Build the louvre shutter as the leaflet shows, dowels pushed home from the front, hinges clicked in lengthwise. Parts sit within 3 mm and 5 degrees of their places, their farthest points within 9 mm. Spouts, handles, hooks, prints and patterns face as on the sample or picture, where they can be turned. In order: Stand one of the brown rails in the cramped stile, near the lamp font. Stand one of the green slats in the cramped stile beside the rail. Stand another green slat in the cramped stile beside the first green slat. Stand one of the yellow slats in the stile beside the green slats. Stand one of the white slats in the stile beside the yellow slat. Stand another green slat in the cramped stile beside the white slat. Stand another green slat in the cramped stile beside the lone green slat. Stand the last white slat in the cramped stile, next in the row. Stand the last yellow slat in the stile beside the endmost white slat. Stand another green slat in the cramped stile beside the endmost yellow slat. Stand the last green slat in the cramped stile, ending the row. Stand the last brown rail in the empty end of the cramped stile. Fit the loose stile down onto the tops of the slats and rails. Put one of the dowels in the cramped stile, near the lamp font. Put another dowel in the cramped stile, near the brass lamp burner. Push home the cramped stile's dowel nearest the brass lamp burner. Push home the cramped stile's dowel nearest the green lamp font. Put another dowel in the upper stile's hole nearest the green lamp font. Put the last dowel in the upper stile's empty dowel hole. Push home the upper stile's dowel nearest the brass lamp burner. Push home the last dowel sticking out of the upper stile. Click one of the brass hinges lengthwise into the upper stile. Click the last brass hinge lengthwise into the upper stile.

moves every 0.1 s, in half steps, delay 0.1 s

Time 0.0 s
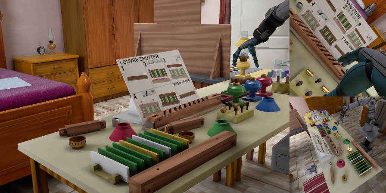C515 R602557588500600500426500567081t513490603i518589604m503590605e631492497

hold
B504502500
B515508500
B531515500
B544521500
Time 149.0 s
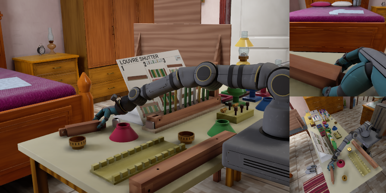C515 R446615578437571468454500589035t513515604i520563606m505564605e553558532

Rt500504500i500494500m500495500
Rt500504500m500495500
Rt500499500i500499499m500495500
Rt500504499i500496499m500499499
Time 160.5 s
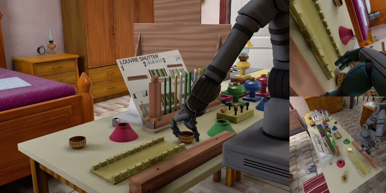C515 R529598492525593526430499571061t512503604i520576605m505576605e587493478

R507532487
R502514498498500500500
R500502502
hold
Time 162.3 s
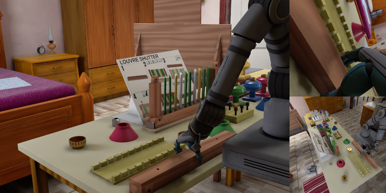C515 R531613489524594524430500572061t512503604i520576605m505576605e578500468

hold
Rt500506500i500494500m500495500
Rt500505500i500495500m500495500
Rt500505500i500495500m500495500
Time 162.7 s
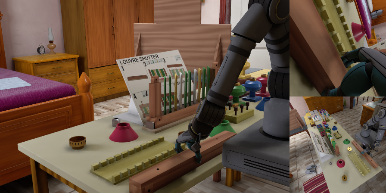C515 R531613489524594524430500572048t513510604i520569605m505570605e578500468

Rt500499500i500501500m500495500
R502500502t500504500i500498500m500499500
Rt501512499i500494500m500495499
Rt501520497i499489499m500492498
Rt501520497m500491498
R500500502t501521496i499488498m499489498
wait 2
R502478502
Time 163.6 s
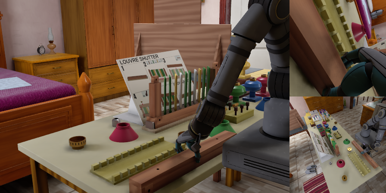C515 R531613489524594524430500572042t512512604i520567605m505568605e578500468

R502454504
R499428512
R498418524
R496416544
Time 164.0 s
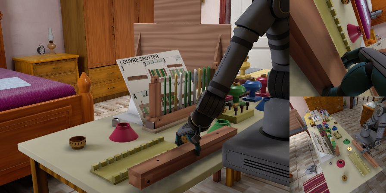C515 R531606490524594524430500572042t513512605i520567605m505567605e582497472

R494424562
R493434580
R494440586
R494444590
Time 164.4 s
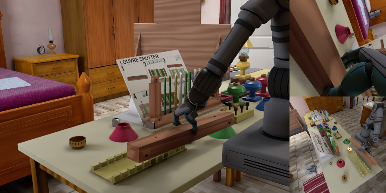C515 R530593501524594524430500572042t513512605i520567605m505567605e591492484

R496444590
R496446590
R498446590
R498446590
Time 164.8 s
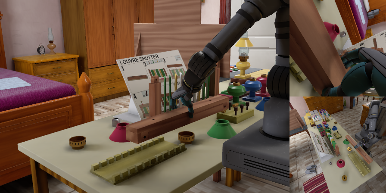C515 R529584516524594524430500572042t513512605i520567605m505567605e598490492

R499446592
R499448592
R501450593
R501452593
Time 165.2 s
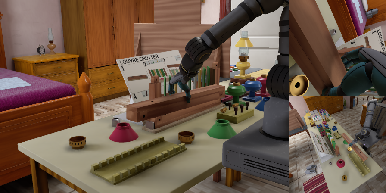C515 R529575531524594524430500572042t513512605i520567605m505567605e605490497

R503452593e513502515
R503452595e509502513
R505454595
R507456595
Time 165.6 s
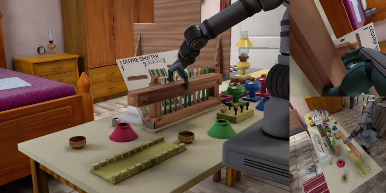C515 R530567547524594524430500572042t513512605i520567605m505567605e607490499

R511458595
R511460595500500500500
R513462598
R515464598
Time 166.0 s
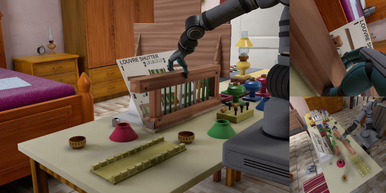C515 R531561564525594523430500572042t513512605i520567605m505567605e605490499

R517466598
R521468598
R521468598
R523472599
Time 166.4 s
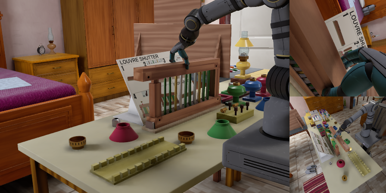C515 R535555580525594523431501572042t513512605i520567605m505567605e595491496

R525478599
R529484599
R533486598
R533492594
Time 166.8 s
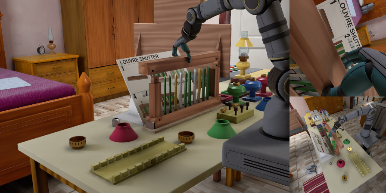C515 R539552597525594523430500572042t513512605i520567605m505567605e583494499

R532498583
R524510561
R517518538
R508516517
